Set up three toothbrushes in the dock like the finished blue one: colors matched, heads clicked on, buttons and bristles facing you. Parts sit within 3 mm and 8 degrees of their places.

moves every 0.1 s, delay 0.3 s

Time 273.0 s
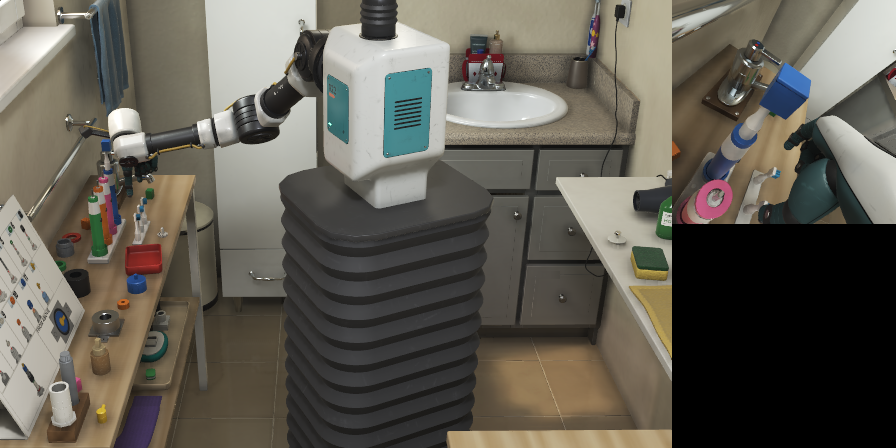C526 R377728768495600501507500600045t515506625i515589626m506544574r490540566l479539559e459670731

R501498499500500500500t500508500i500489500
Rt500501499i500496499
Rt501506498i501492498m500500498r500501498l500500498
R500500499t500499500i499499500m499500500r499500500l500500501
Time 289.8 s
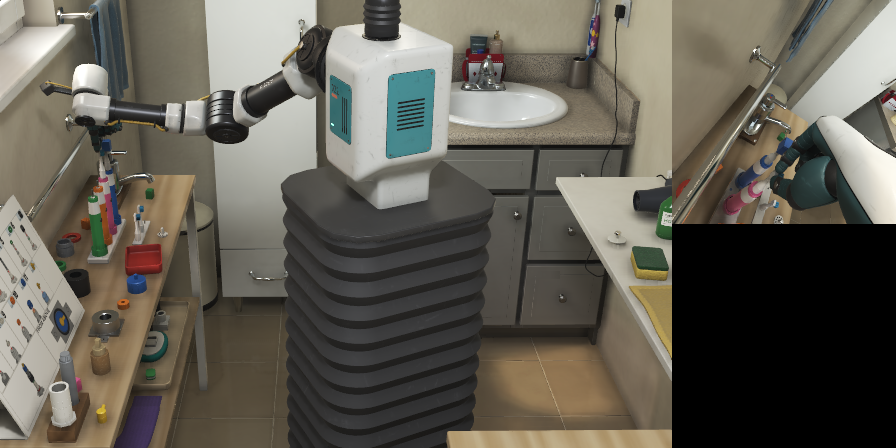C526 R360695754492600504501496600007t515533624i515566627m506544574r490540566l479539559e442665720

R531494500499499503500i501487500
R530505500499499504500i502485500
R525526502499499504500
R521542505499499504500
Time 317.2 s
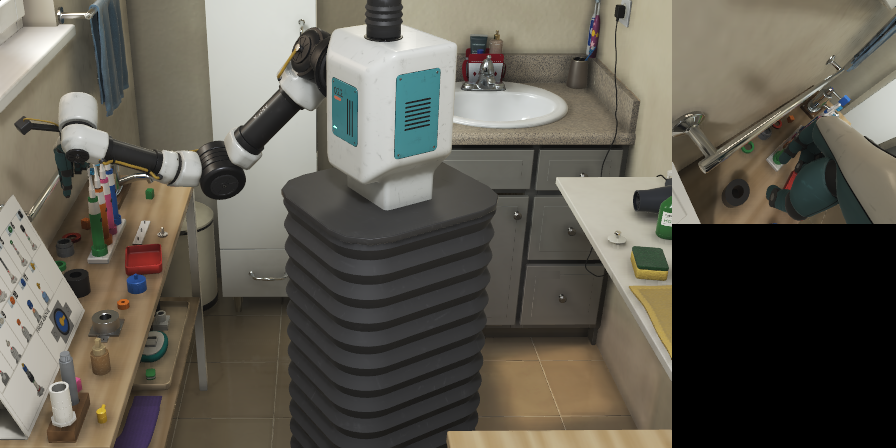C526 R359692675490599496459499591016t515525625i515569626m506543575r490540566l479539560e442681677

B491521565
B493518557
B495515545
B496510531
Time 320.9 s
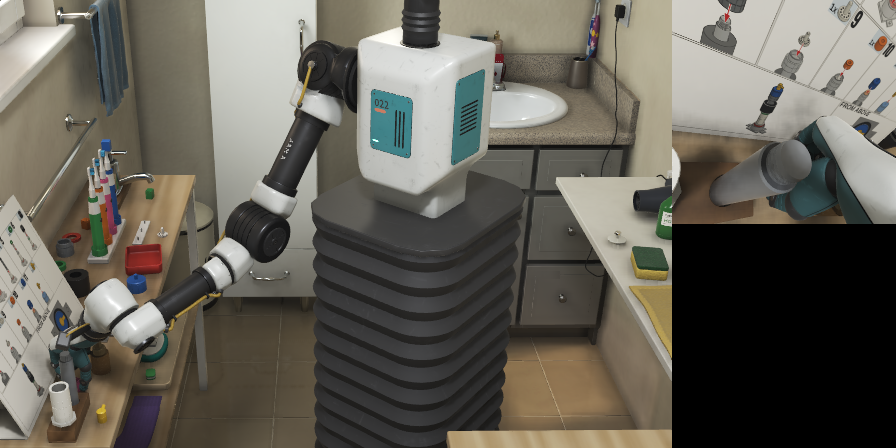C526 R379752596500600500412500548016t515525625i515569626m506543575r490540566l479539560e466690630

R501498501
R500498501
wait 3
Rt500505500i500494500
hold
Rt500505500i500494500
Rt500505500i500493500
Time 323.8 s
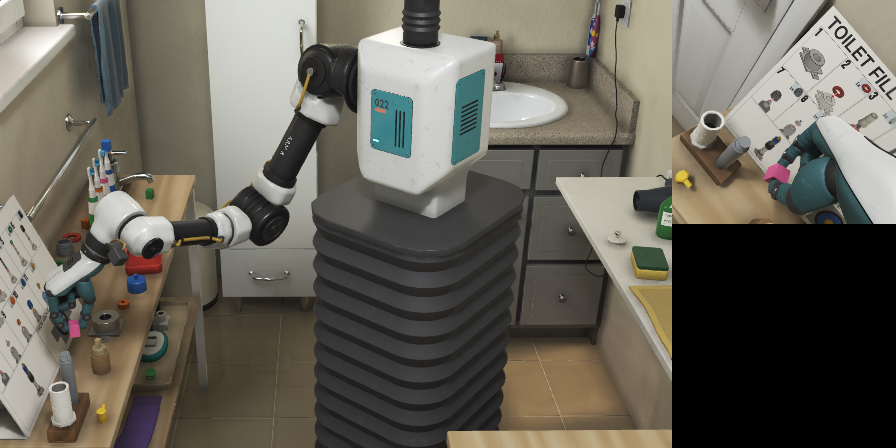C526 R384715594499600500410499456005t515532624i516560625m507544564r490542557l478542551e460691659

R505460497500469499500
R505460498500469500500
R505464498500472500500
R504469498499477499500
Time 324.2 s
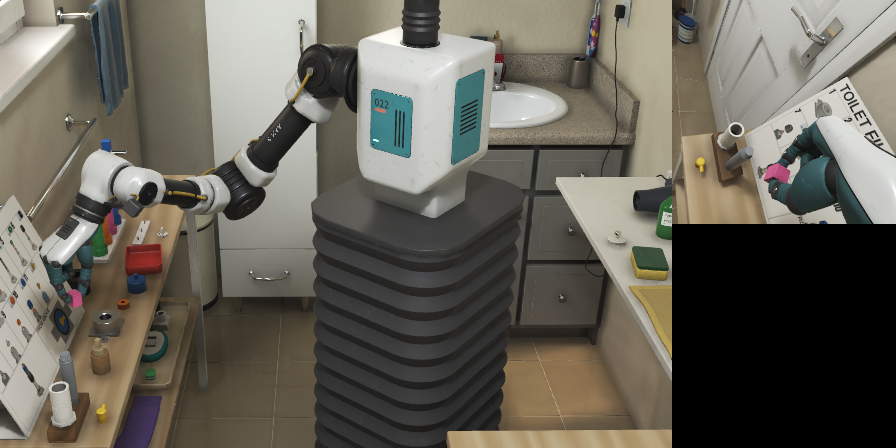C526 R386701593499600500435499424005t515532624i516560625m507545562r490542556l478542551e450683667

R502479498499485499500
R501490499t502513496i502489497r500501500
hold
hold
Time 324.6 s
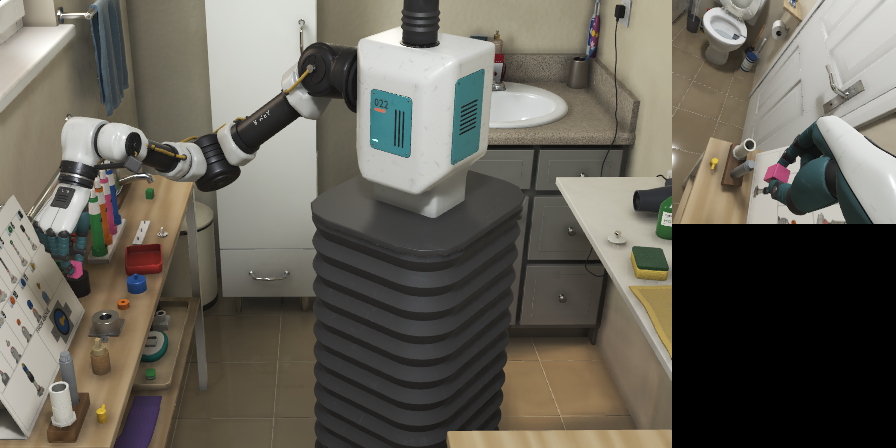C526 R388686592499600500472500404005t515532624i516560625m507545562r490542556l478542551e439671672

hold
hold
hold
hold
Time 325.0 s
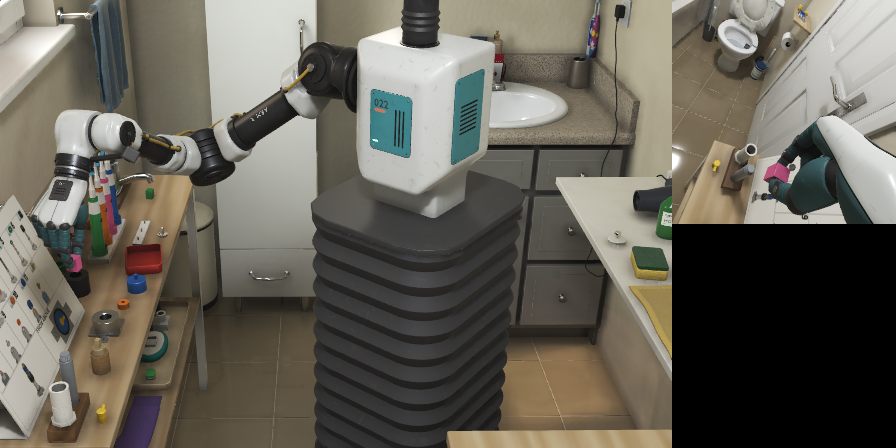C526 R388684592499600499477499403005t515533624i516560626m507545562r490542556l478542551e438669672

R501499499
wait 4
B498498500
B496496501
B495495502
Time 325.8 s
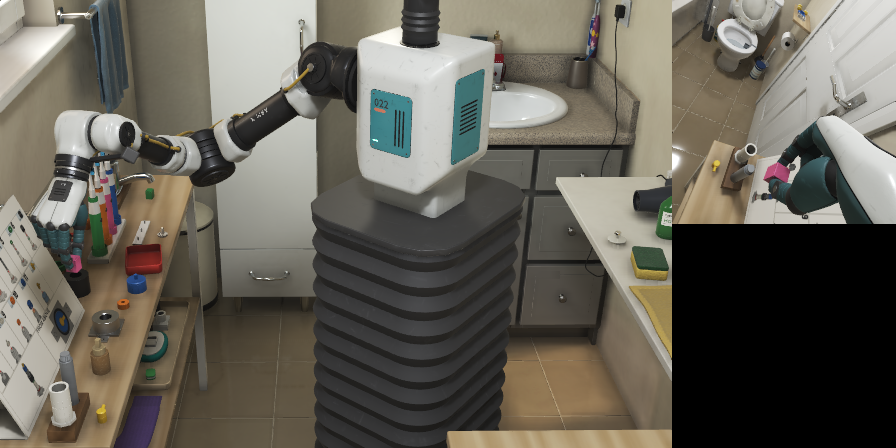C526 R388684592500600499476499403005t515533624i516560626m507545562r490543556l478542551e438669672

B493493502
B491491502
B489489502
B487488503
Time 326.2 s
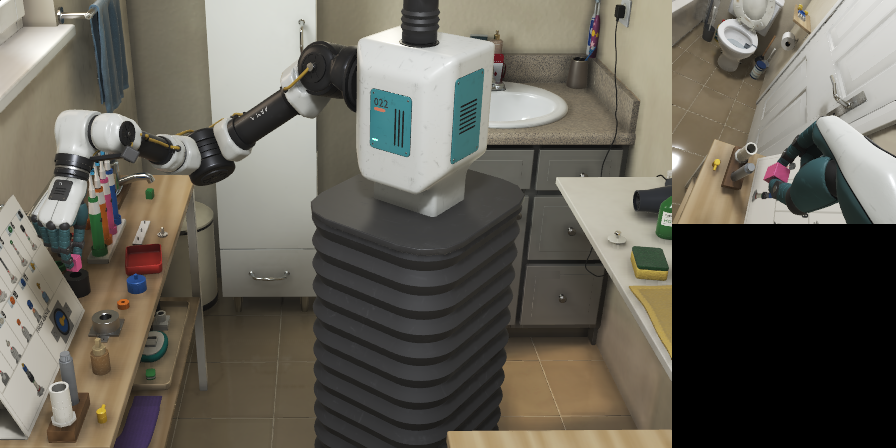C526 R388684593500600499477499403005t515533624i516560626m507545562r490543556l478542551e437669674

B485486503
B484485504
B483483504
B481481505
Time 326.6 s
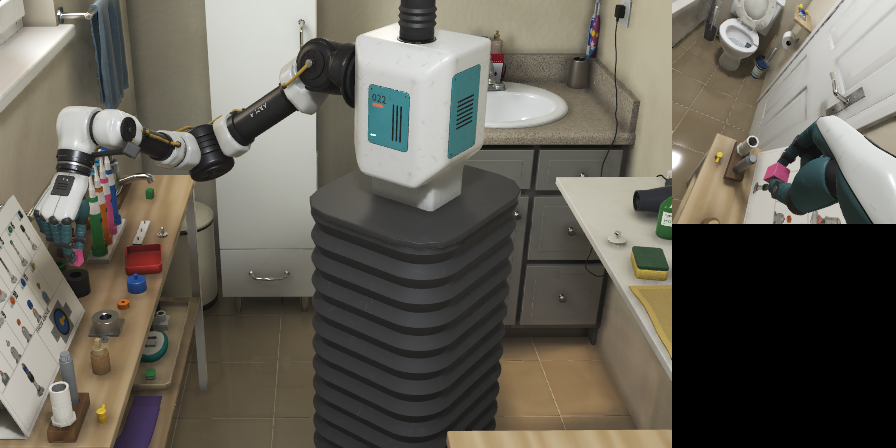C526 R387684598500600499477499403005t515533624i516560626m507545562r490543556l478542551e436669679

B479480505
B478479505
B477477505
B475475506
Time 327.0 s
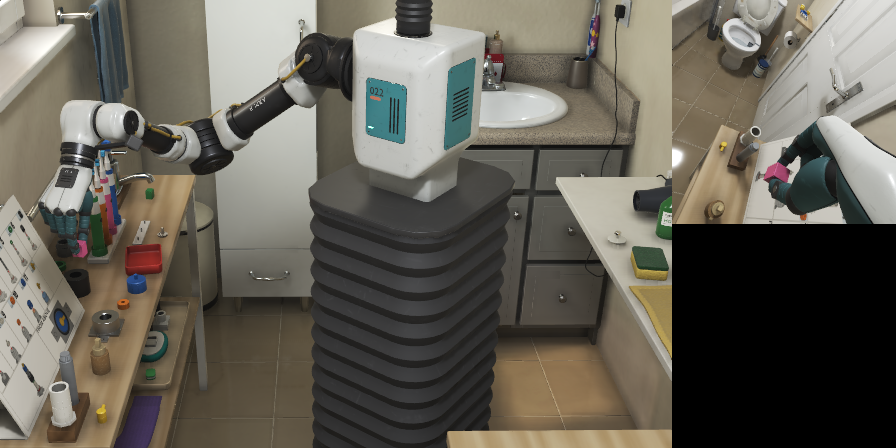C526 R387684608500600499479499402005t515533624i516560626m507545562r490543556l478542551e434669691

B474475507
Rt502511497i501487496 B473474507
B472473507
B470471507
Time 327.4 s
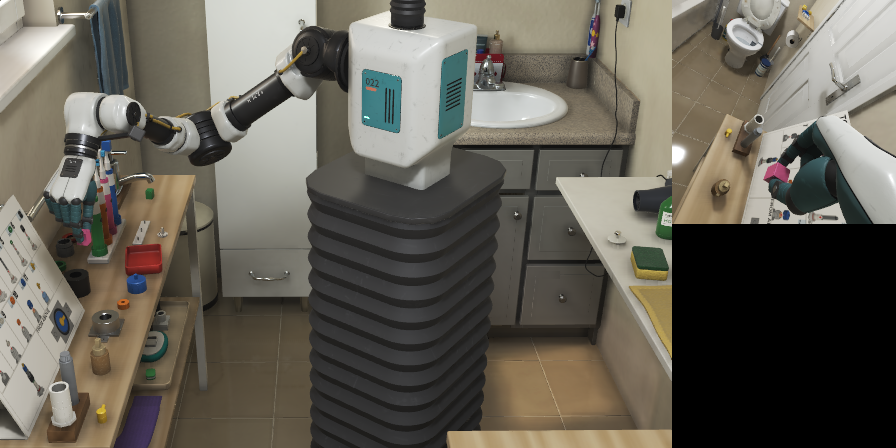C526 R386684620500600499480499402005t515533624i516560626m507545562r490543556l478542551e432669704

B469470507
B469469507
B467468508
B467468508
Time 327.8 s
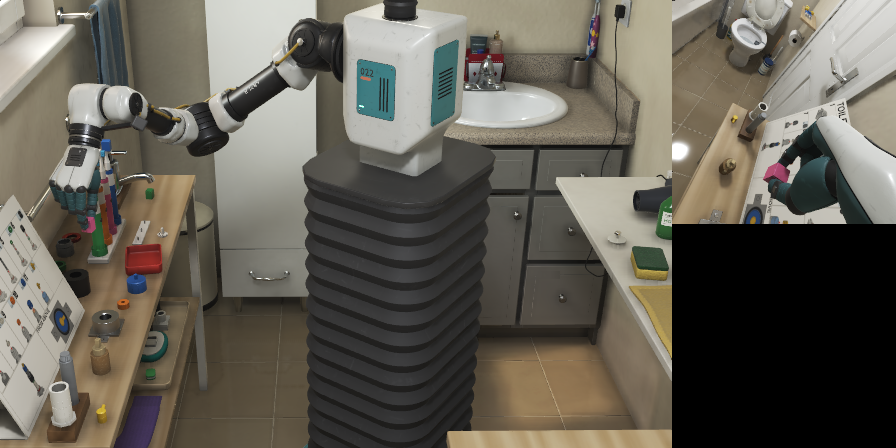C526 R385684632500600499482499402005t516532624i515560626m507545562r490543556l478542551e429669715

B467467508
B466467508
B465466508
B465466508
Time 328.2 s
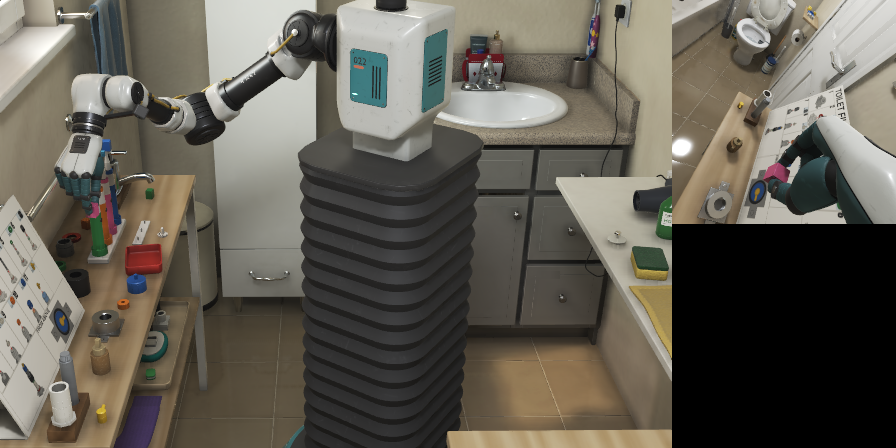C526 R382684648500600499485499401005t516532624i515560626m507545562r490543556l478542551e426669732

B465466508
B464465509
B464465509
B465466508
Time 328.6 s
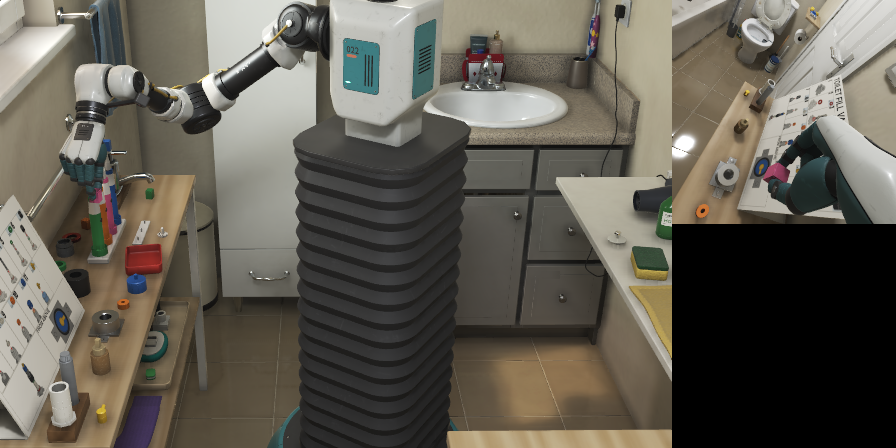C526 R380684665500600499487499401005t516532624i515560626m507545562r490543556l478542551e421669750

B465466508
B465465509
B466466509
B465466508
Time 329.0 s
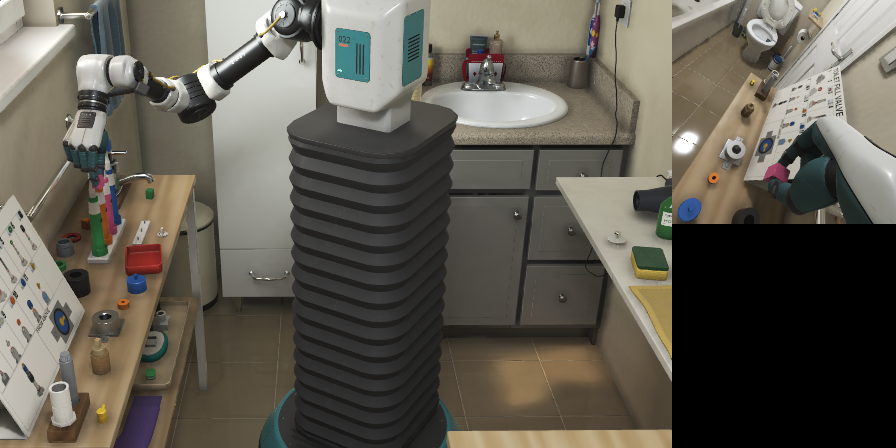C526 R377684683500600499490499401005t516532624i515560626m507545562r490543556l478542551e416669768

B466467508
B467468508
B468469508
B468469507
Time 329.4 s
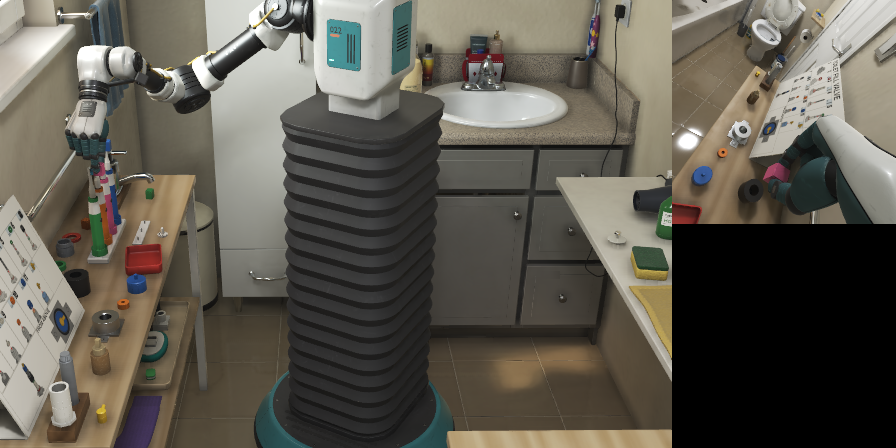C526 R373684701500600499492499400005t516532624i515560626m507545562r490543556l478542551e409669791

B469469507
B470471507
Rt500511497i502487496 B471472507
B472473507
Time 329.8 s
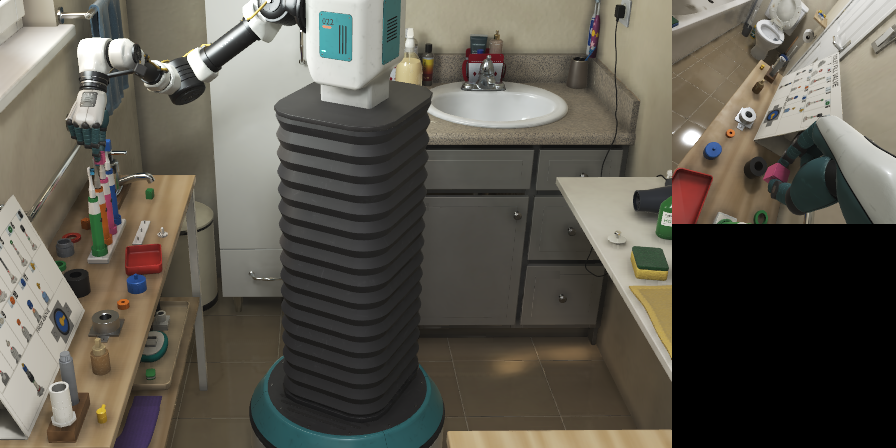C526 R370684715500600499494499400005t516532624i515560626m507545562r490543556l478542551e405669803

B474474506
B475475506
B476476506
B477478506
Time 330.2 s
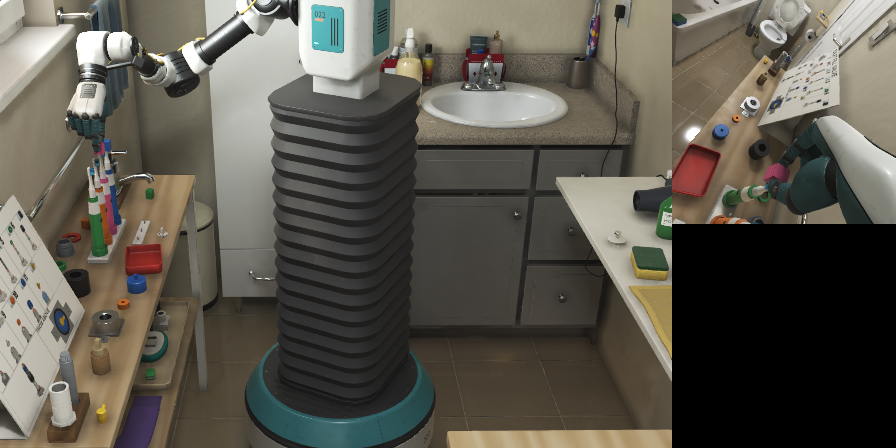C526 R366684731500600499497499400005t515532624i516560626m507545562r490543556l478542551e398669821

B479480505
B480481504
B482482504
B483484504
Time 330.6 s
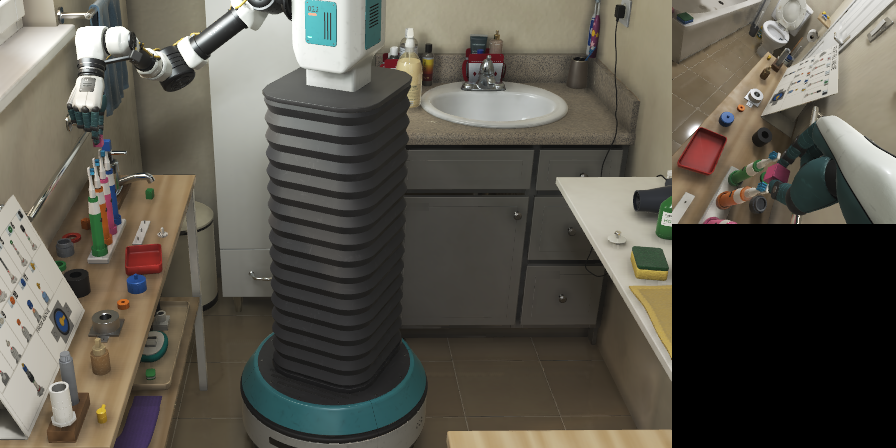C526 R363684742500600499499499400005t515532624i516560626m507545562r490543556l478542551e393669833

B485486504
B487487503
B489489503
B490491502
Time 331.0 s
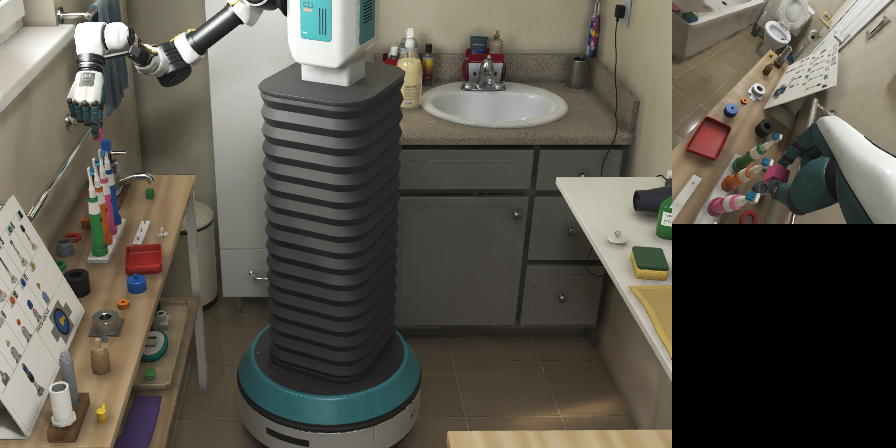C526 R361684751500600499500499400005t515532624i516560626m507545562r490543556l478542551e390669841

B492493502
B494494501
B496496501
B498498501
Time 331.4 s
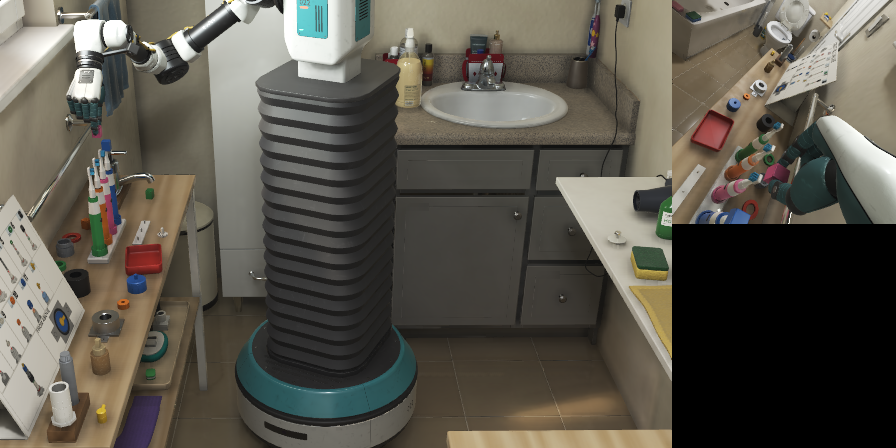C526 R359684755500600499501499400005t515532624i516560626m507545562r490543556l478542551e388669845

hold
hold
R502505495
R502511492
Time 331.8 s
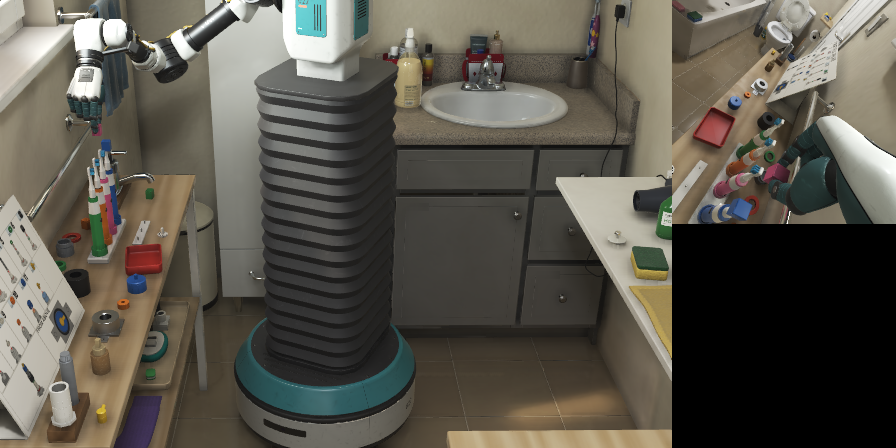C526 R359684758500600499501499400005t515532624i516560626m507545562r490543556l478542551e387669847

R502513490501499500500
R502512491
R502507494
hold
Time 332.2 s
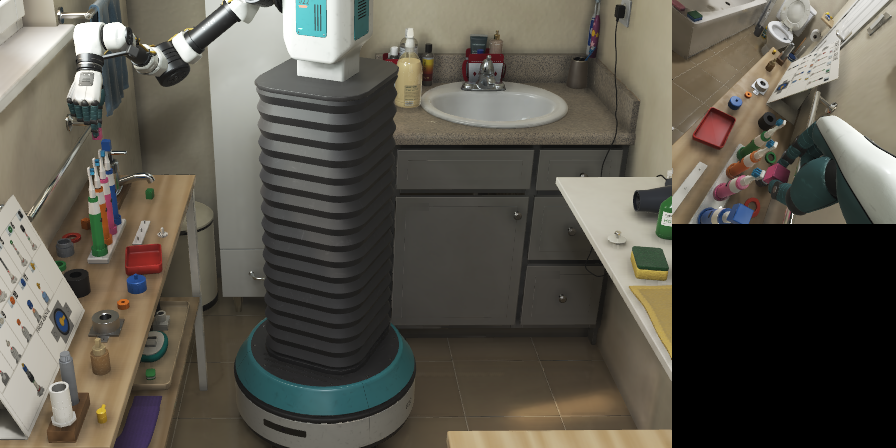C526 R359688755500600499501499400005t515532624i516560626m507545562r490543556l478542551e391673842

hold
hold
R502498500
R502499500
